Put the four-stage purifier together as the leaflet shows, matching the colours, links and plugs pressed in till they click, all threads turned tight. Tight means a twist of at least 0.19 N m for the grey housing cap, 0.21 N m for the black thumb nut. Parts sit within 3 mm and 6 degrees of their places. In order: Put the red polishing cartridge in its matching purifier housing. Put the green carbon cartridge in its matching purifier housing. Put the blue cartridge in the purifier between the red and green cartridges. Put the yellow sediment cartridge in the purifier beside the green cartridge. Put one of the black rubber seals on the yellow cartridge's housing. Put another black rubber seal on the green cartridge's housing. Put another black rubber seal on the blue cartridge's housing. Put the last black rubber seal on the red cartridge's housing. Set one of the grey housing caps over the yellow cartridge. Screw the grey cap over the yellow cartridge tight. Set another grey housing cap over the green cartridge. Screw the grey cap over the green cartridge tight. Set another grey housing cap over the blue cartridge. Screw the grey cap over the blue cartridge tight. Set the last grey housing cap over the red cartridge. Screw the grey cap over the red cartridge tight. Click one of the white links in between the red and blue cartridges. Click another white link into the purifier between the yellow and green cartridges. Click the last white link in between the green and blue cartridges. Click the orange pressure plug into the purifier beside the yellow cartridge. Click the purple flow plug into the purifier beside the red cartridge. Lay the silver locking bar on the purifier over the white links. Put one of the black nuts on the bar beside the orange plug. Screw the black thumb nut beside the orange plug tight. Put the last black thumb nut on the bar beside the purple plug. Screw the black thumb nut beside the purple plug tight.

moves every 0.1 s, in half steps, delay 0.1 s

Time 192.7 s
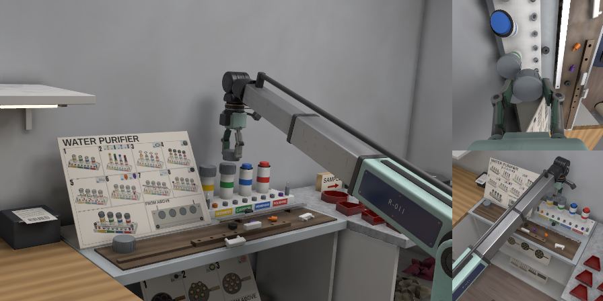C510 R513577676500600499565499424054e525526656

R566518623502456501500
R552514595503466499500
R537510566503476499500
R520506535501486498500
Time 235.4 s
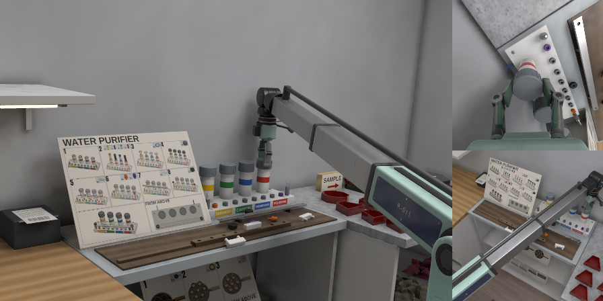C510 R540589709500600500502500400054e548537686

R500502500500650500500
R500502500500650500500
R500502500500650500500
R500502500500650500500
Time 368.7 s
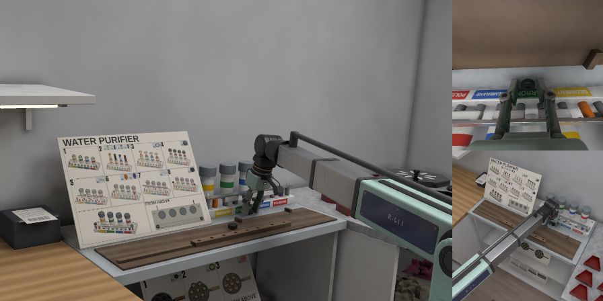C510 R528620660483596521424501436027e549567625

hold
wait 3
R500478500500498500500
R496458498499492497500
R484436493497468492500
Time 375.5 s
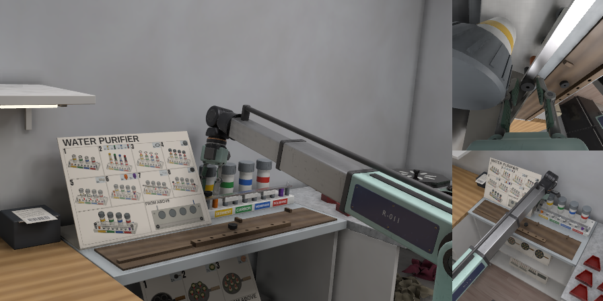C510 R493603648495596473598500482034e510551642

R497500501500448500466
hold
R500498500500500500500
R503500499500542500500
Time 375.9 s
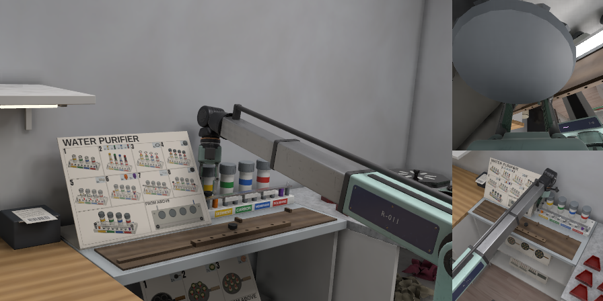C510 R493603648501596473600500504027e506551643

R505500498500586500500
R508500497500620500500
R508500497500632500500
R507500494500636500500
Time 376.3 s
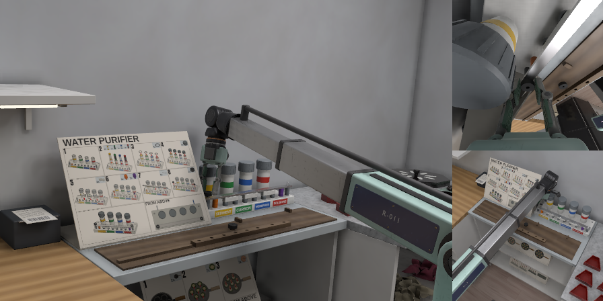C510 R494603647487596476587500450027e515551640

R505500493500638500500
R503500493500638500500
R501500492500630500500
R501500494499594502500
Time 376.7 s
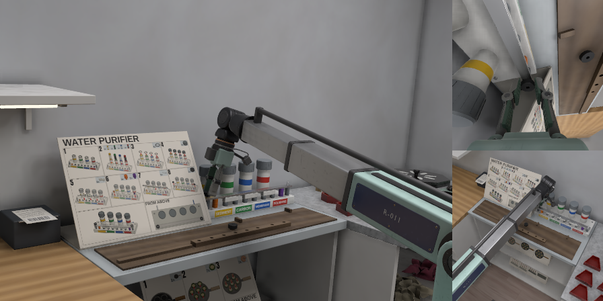C510 R495603646474596493526500403027e523552630

R499500497499552502510
R500500500500520500507
R499500502500500500500
R501500503500458500500
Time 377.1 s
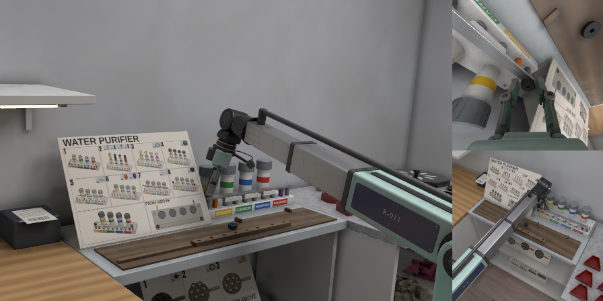C510 R494603646473596499504500400034e524552626

R500500504500412500500
R497500507500380500500
R494500508500366500500
R495500507500364500500
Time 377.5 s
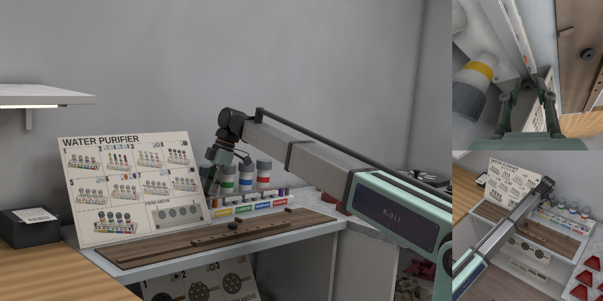C510 R494603647478596485557500418034e520552635

R494500504498362499500
R492500503498362499500
R492500503498370499500
R495500502500406500500
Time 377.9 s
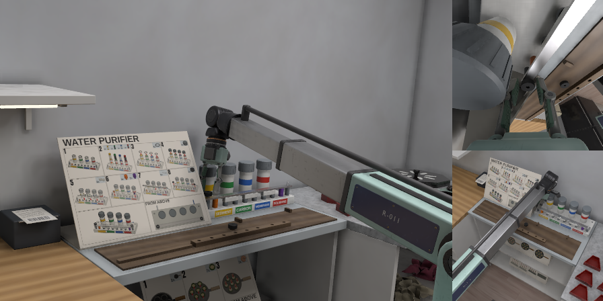C510 R493603648495596473598500482034e510552642

hold
hold
hold
hold
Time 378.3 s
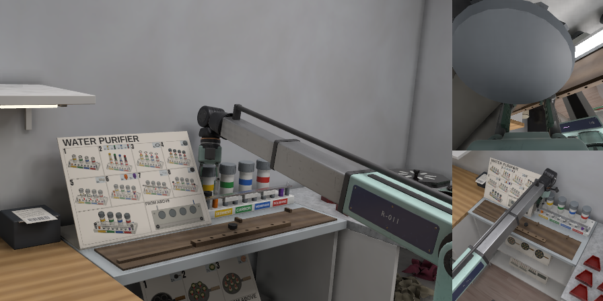C510 R493603648501596473600500504034e506551643

hold
R500498500500498500466
R500498500500504500500
R503498499500542500500
R505500498500586500500
R508500497500618500500
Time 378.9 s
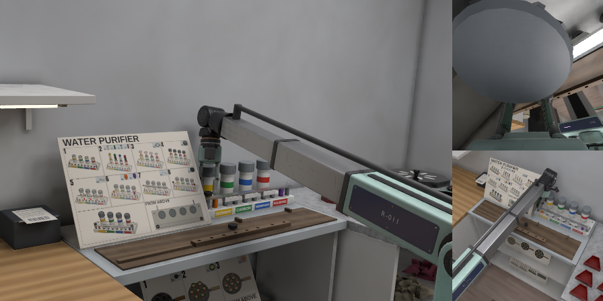C510 R493603648498596473600500493027e509551642

R508500497500632500500
R507500494500636500500
R505500493500638500500
R503500493500638500500
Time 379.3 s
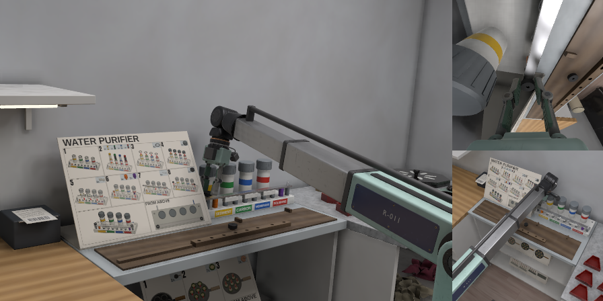C510 R494603647481596481569500427027e520552635

R503500493499632502500
R501500494499594502500
R502500496499552502510
R500500500500520500507
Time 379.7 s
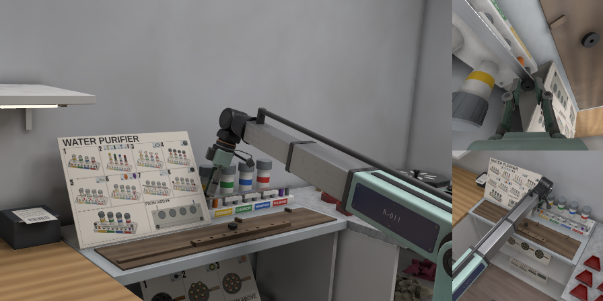C510 R495603646473596498508500400027e524552626

R500500500500500500500
R498500504500458500500
R499500506500412500500
R499500508500380500500
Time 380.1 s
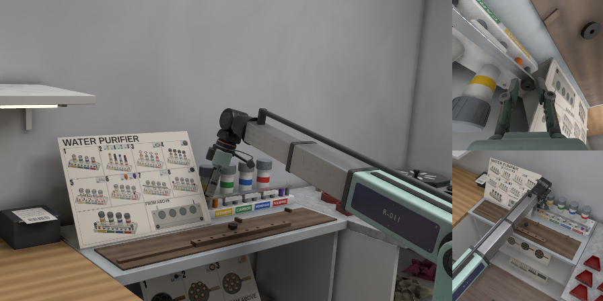C510 R495603646473596496515500401034e523552629

R497500507500366500500
R493500506500364500500
R492500503498362499500
R492500503498362499500
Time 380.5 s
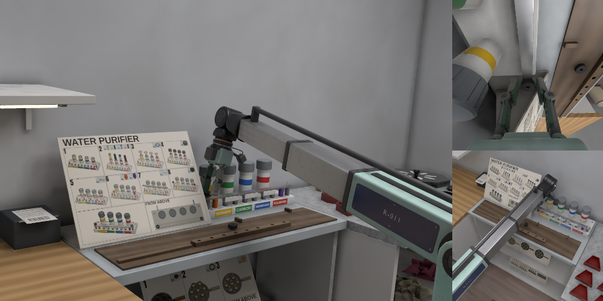C510 R494603647483596479578500438034e516551639

R493500501498370499500
R495500502500406500500
R497500501500448500466
hold
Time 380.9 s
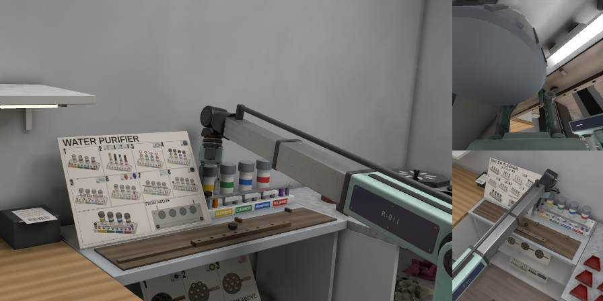C510 R493603648500596473600500500034e506551643

R500500500500500500500
R503500499500542500500
R505500498500586500500
R508500497500620500500
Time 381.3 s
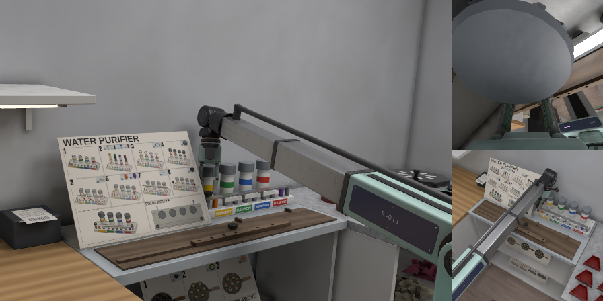C510 R493603648498596473600500493027e509551642

R508500497500632500500
R507500494500636500500
R505500493500638500500
R503500493500638500500
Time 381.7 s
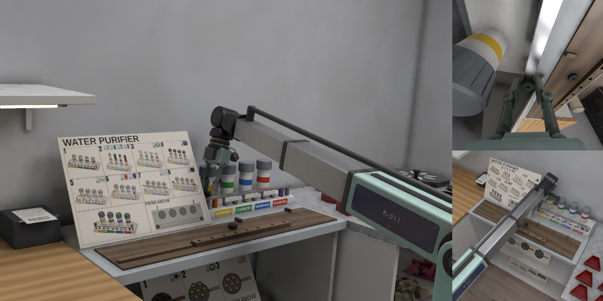C510 R494603647480596481569500427027e520552636

R503500493500632500500
R501500494500594500500
R501500498500552500510
R500500500500520500507
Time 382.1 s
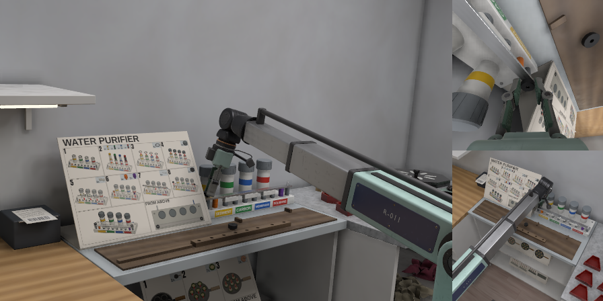C510 R495603646473596498508500400027e524552626

R500500500500500500500
R499500502500458500500
R500500504500412500500
R499500508500380500500
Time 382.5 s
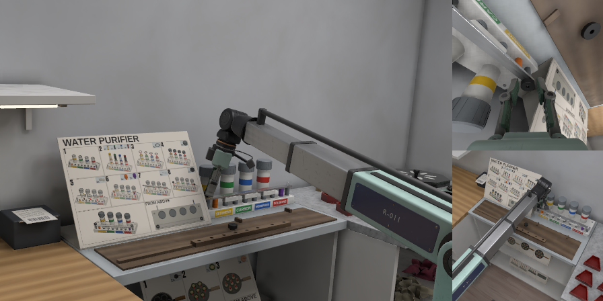C510 R495603646473596496515500401034e523552629

R496500509499366502500
R493500506497364501500
R493500506498362499500
R492500503500362500500
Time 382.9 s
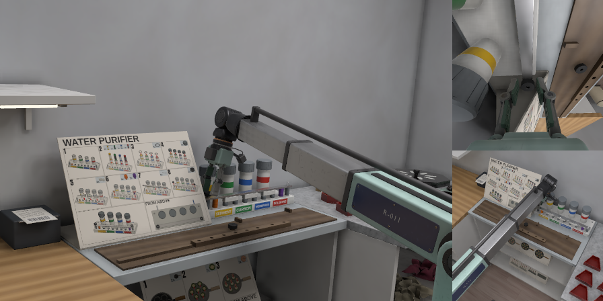C510 R494603647481596480572500431034e518552637

R493500501500370500500
R496500500500406500500
hold
R498498499
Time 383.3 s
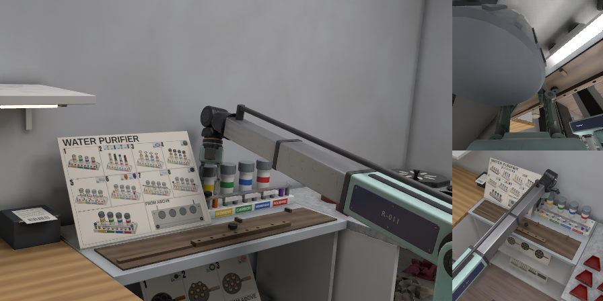C510 R493603648500596473600500500034e507552643

hold
hold
hold
R499500502500498500466
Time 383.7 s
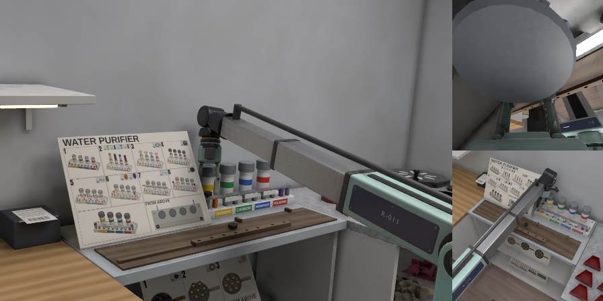C510 R493603647501596473600500504034e506551643

R499502502500504500500
R502502501500542500500
R504502500500586500500
R507502499500618500500
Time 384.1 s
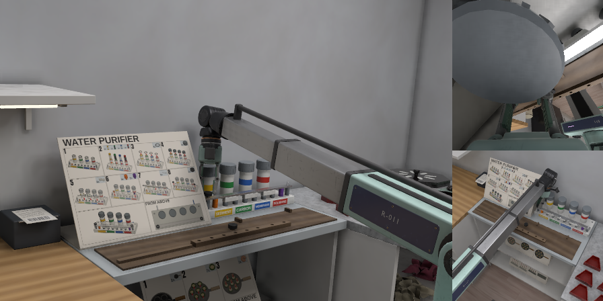C510 R493603648496596473599500485027e509551643

R508502497500632500500
R507502494500636500500
R505502493500638500500
R503502493500638500500
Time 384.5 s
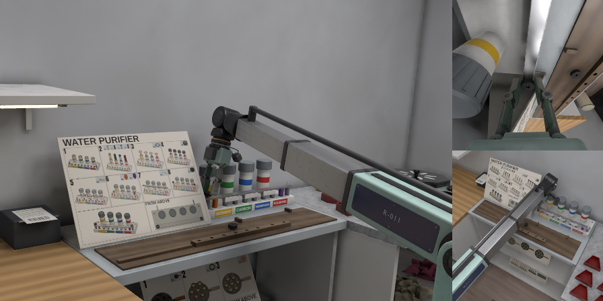C510 R494603647479596483561500421027e520552636

R503502493500632500500
R502502495500594500500
R501502498500552500510
R500502500500520500507
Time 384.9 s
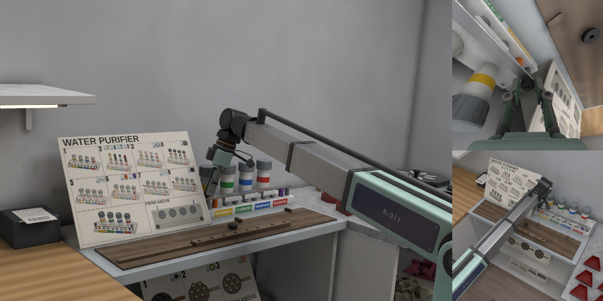C510 R495603646473596498506500400027e524552626

R500502500500500500500
R499500502500458500500
R498500504500412500500
R497500507500380500500
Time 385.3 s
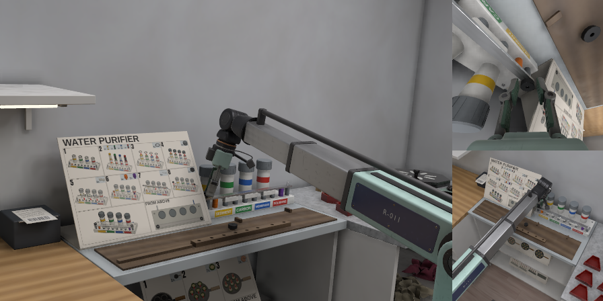C510 R495603646474596494523500403034e523552629

R496500509500366500500
R495500507500364500500
R493500506498362499500
R492500503498362499500
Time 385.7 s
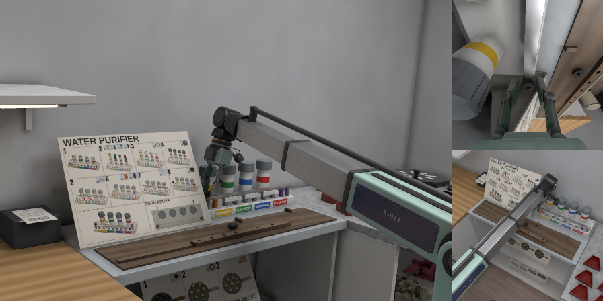C510 R494603647486596478584500446034e515552639

R492498503497370501500
R495498502497406501500
R497498501500448500466
R498500499500480500500
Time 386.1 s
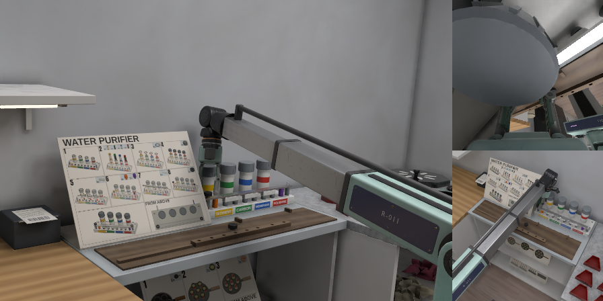C510 R493603648501596472600500502034e506552643

R501500498500500500500
R503500499500542500500
R505500498500586500500
R508500497500620500500
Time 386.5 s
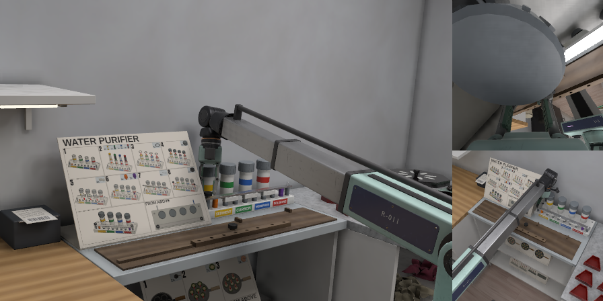C510 R493603648496596473599500485027e509552643

R509500495500632500500
R507500494500636500500
R505500493500638500500
R503500493500638500500
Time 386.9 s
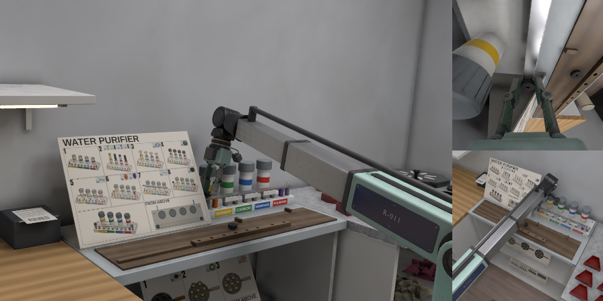C510 R494603647479596483561500421027e520552636

R501500492500630500500
R501500494500594500500
R499500497500552500510
R498500499500522500507
